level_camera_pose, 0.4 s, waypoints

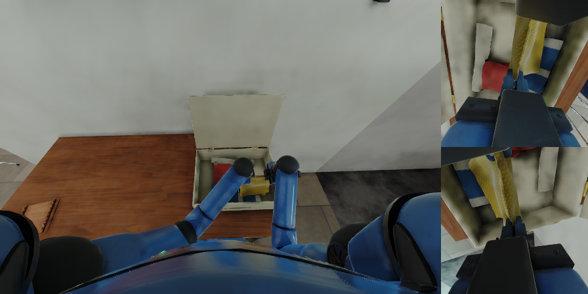R 245 702 329, -3 97 24, -4 -24 97, 9. L 123 702 324, 16 95 25, 4 25 -97, 10. Base. Camera 873, 0 80 60, 100 0 0
R561675332497597524496476597009 L531675331516595525504525403010 B500500500

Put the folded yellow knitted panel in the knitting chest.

R561694350498599510496490599004 L530694349516598512504511401005
